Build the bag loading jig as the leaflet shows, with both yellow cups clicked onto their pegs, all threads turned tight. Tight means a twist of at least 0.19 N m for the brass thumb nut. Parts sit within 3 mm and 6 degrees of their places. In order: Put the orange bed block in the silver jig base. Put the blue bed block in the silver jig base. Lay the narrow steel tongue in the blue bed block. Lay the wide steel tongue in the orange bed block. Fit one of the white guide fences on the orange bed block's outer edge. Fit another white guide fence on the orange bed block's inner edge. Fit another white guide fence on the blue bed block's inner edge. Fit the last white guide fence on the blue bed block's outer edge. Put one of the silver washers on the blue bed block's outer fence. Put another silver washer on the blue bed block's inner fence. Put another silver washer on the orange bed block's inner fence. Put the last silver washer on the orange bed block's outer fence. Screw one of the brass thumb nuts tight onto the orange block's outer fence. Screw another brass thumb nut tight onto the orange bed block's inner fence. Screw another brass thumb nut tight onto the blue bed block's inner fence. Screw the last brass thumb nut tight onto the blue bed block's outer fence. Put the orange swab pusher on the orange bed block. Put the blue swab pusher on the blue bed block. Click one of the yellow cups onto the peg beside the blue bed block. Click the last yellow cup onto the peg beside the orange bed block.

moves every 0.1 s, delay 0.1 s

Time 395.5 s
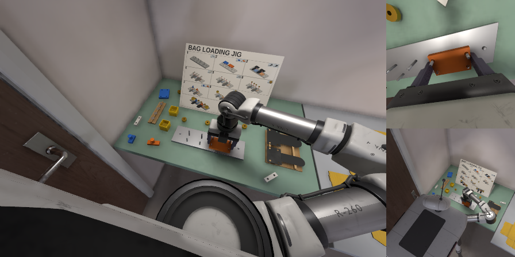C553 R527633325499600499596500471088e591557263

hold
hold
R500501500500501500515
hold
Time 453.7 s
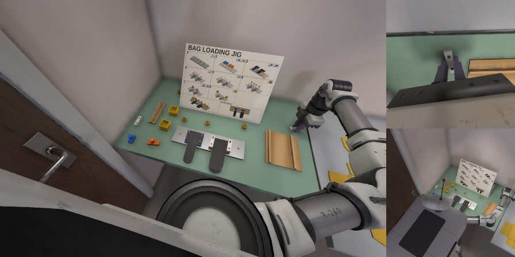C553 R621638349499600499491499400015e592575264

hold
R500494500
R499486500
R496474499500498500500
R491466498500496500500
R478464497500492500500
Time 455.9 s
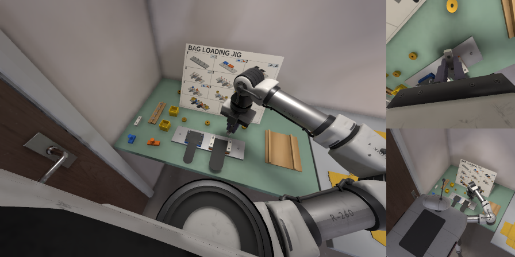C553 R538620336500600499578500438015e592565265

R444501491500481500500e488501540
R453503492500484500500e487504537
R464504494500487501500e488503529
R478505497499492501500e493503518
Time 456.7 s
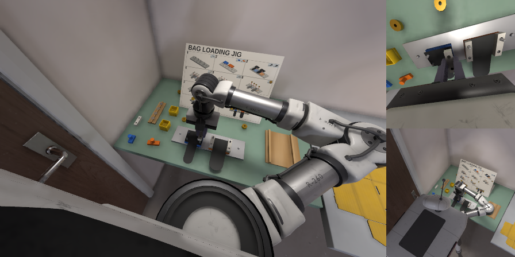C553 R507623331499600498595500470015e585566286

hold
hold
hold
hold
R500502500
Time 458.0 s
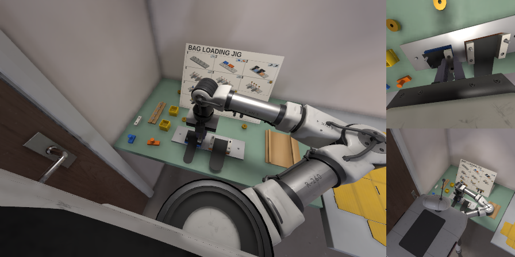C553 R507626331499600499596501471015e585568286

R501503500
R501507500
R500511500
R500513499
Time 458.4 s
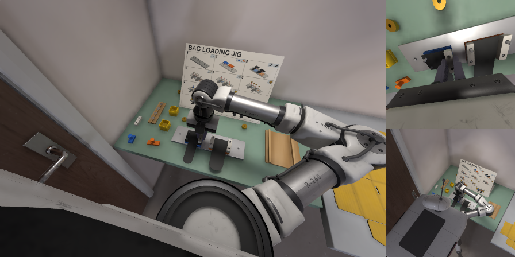C553 R507627331499600499596501471015e585568286

R500511500
R500507500
hold
hold
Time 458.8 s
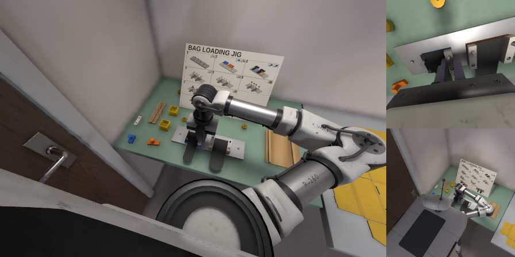C553 R507631331499600499596501471015e585570286

R500502500500500500513
hold
hold
hold
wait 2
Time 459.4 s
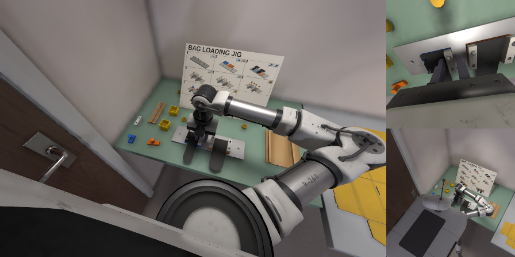C553 R507632331499600499596501471028e585570286

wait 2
R500493500
R500486500
R498479501
R493476502
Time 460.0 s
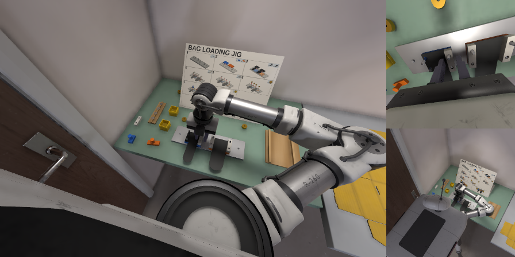C553 R507629331499600499596501471028e585569286

R480478507502500501500
R465483513504499502500
R452491518505499502500
R446496521506499502500
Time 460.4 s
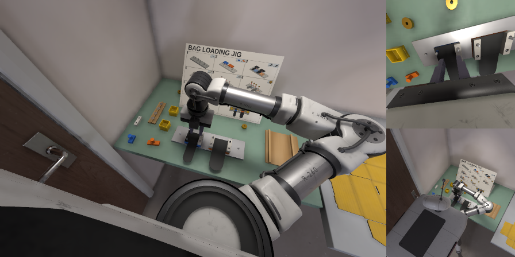C553 R499620334498600502596503471028e581564292

R443499522507499503500
R442499522507498504500
R442500521507498504500e458500540
R442500522507499503500e456502538
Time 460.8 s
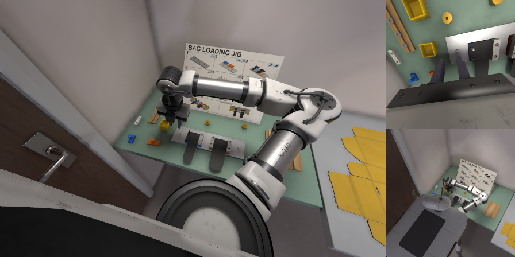C553 R477619342494599510596508474028e567562311

R442499522507499503500
R442499522506498503500
R443500521506498504500
R444500521507499504500
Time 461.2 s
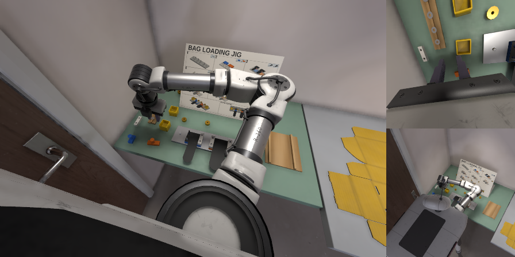C553 R453619351491598519596514477028e548562325

R452501518506499503500
R463502514505499502500
R478503509
R490504505
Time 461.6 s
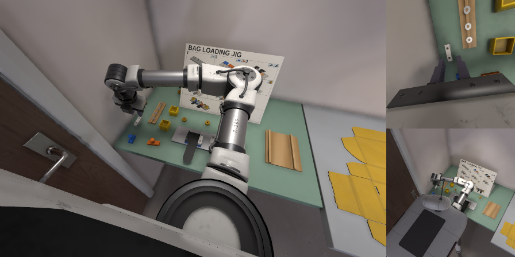C553 R435620358487596525596519479028e531562333

R497504502
hold
R500501500
hold
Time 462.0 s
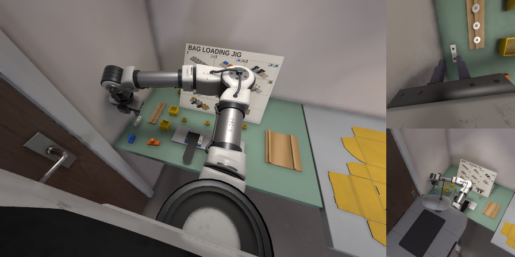C553 R431621360486595527596520480028e528563334

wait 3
R501501501494500502500
R501503502488499503500
R502510503484499504500
R502517503484499504500
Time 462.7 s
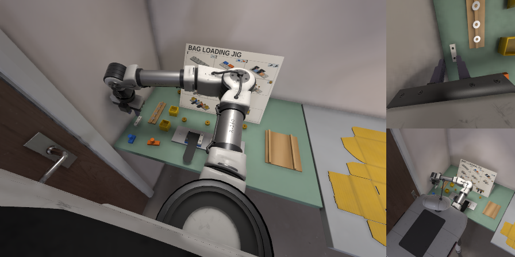C553 R431622360484597519596520478028e529565334

R501527502489500503500
R500532501
R500529500
R500521500500500500500
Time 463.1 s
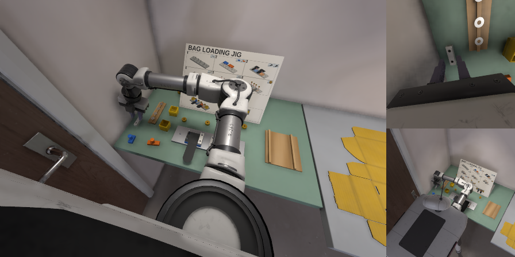C553 R431631361480598504595521476028e530574334

R500511500
hold
hold
R500500500500500500472
hold
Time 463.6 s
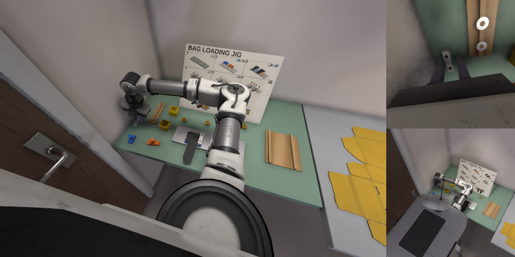C553 R431637361480598504595521476028e530577334

R500500500
hold
hold
hold
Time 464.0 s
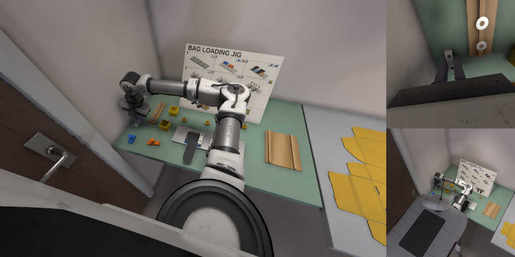C553 R431637361480598504595521476015e530576334

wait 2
R500495500e500500500
R500487500e502497501
R500474500e501490500
R503465499
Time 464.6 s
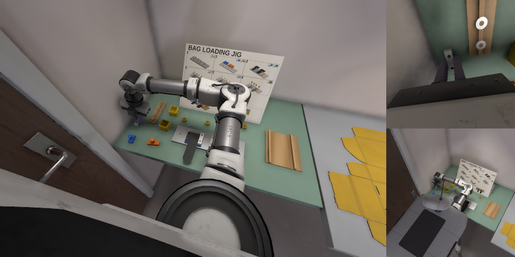C553 R431635361480598504595521476015e530576334

R513464495500500499500
R525472489499500498500
R540482484499501496500
R550491480499501495500
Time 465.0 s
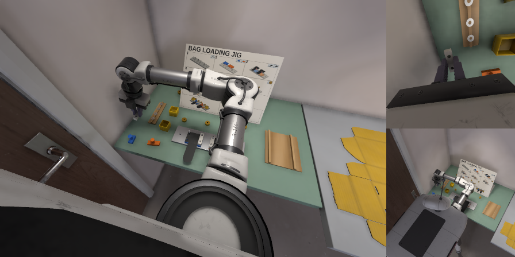C553 R435623359480598504595520476015e534570332

R556497477498502495500
R558500476498502494500
R559501476498501494500
R559501476498501494500
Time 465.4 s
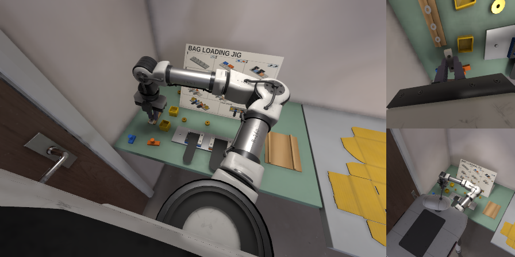C553 R458619350487599503595513473015e552566324

R559501476498501494500
R557501477498501494500
R549503480498501495500e533502465
R540505484498501496500
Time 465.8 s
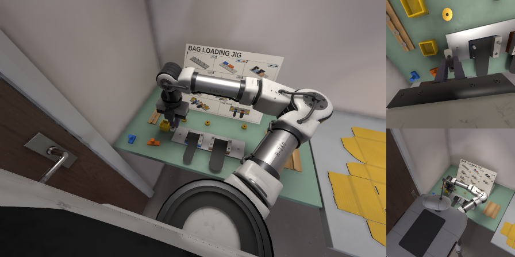C553 R479619341494600501596506472015e569565309

R525506490
R512506495
R504505499
R501503500
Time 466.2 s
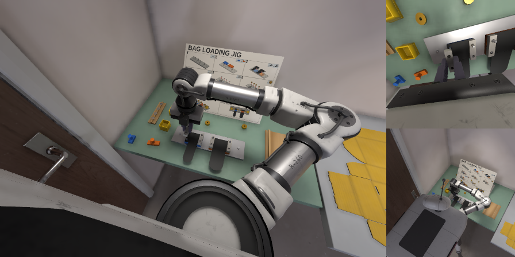C553 R493621335498600499596501471015e576566300

hold
hold
hold
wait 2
R500503500
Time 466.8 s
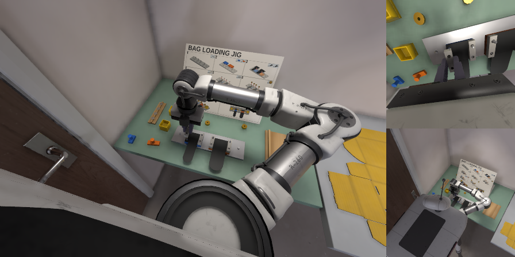C553 R493622335499600499596501471015e577566300

R500506500
R500507500
R500506500
R500505499
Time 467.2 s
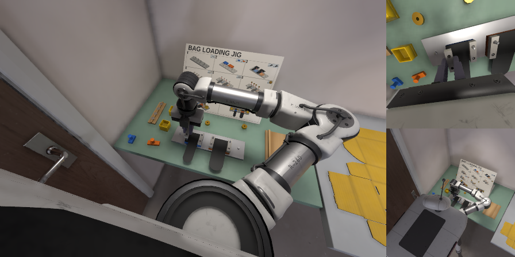C553 R493624335499600499596501471015e577567300

R500504499
hold
hold
hold
R500503501
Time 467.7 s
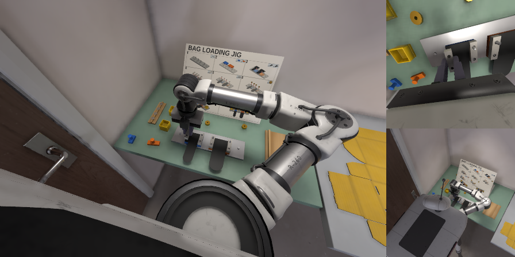C553 R493625335499600499596501471015e577568300

R500507501
R500511500
R500513499
R500511500
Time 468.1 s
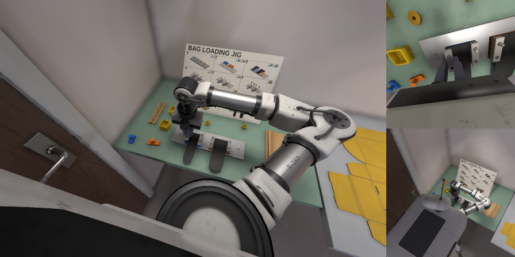C553 R493628335499600499596501471015e577569300

R500507500
hold
R500502500
hold
hold
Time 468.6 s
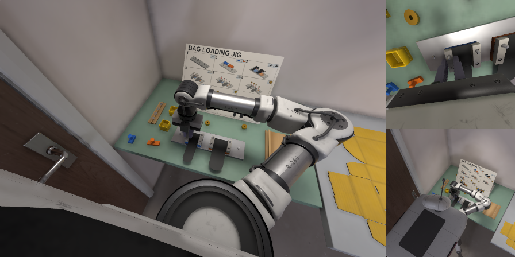C553 R493631335499600499596501471015e577570300

R500502500500500499513
hold
hold
hold
hold
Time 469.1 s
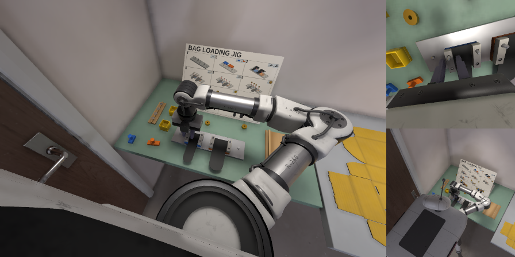C553 R493631335500600499596500471028e576570301

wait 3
R500494500
R499488500
R498483501
R495482503
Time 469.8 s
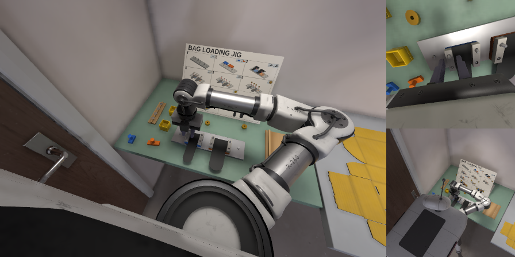C553 R493629335499600499596500471028e576569301

R485485510
R473490517500499501500
R461495525
R454498529500499500500
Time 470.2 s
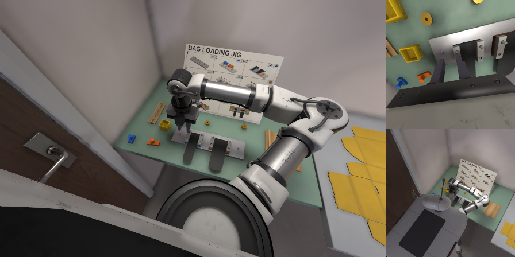C553 R487623339499600499596501471028e571566306

R450499531500499500500
R450500532500499500500
R450500532500499500500
R452500531
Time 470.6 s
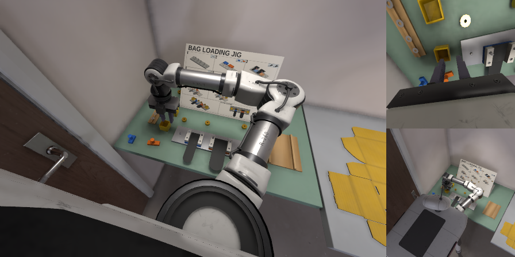C553 R470622350499600499596500472028e553564322

R459501526501499501500
R469502520501499501500
R482504513
R491504507
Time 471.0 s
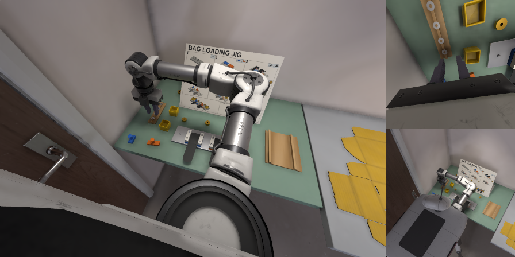C553 R451623362499600498597500474028e536565331

R497504502
hold
hold
hold
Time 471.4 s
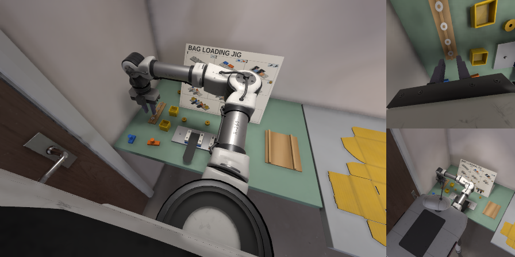C553 R449624364499600499597501474028e533565332

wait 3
R500506501
R500512501
R500520500500501500500e500513501
R500524500e500515501
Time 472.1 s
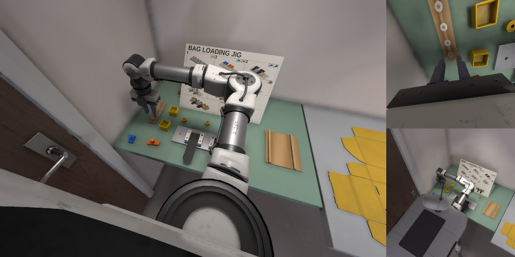C553 R449626364499600499597501474028e533567333

R500523500e499513501
R500516500e501508500
R500508500
hold
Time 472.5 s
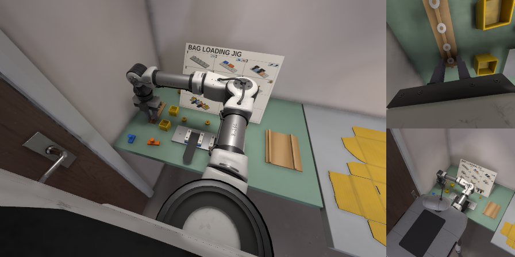C553 R449634364499600499596500473028e533571333

hold
hold
R500500500500500500472
hold
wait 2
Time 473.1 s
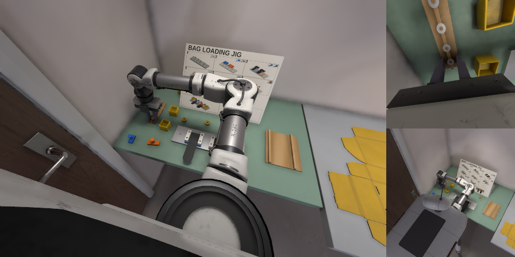C553 R449635364499600499596501473028e534572333

hold
hold
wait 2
R500493500
R500485500
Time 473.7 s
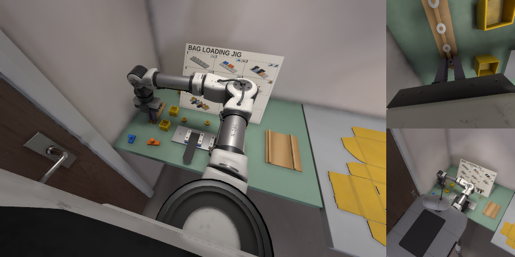C553 R449635364499600499596501473015e534572333

R500476500
R502471499
R509474496
R518481491
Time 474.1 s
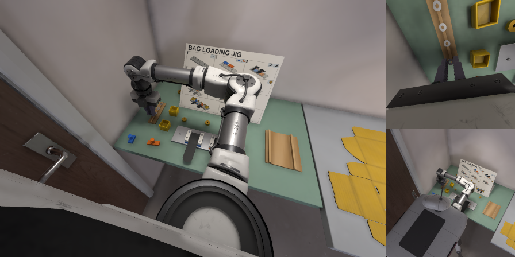C553 R449625364499600499596501473015e534567332

R532489483499501500500
R544494476
R552498472500501500500
R555500470
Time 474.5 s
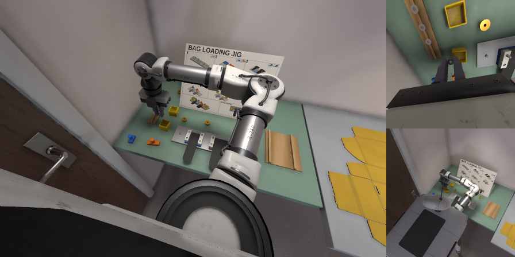C553 R461621358499600499596501472015e546564327

R555501470499501499500
R554501471499501499500
R548502474e541507460
R539504479e532507465
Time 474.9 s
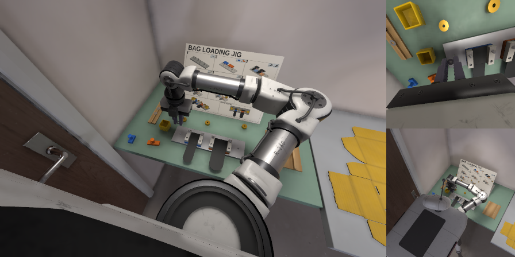C553 R485621344499600499596501471015e567564311

R525506487
R513507493
R504505498
R501503500500501500500
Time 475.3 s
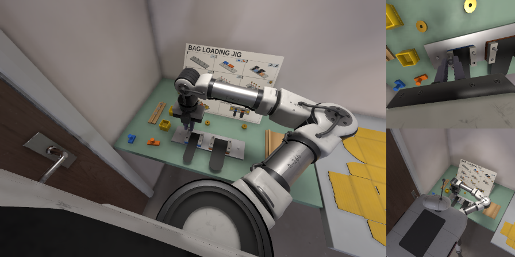C553 R494623339499600499596501471015e576567301

hold
hold
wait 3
R499503500
R499506500
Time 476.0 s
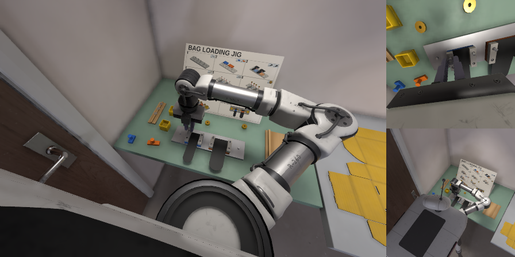C553 R494624339499600499596501470015e576567301

R499507500
R500506500
R500505499
R500504499
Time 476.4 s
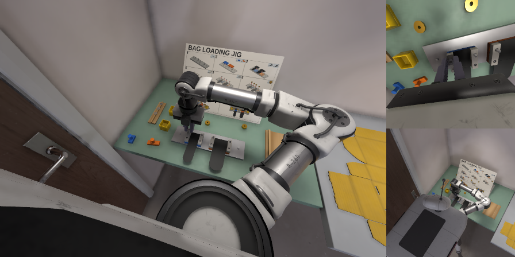C553 R494626339499600499596501470015e576568301

hold
hold
hold
R500502500
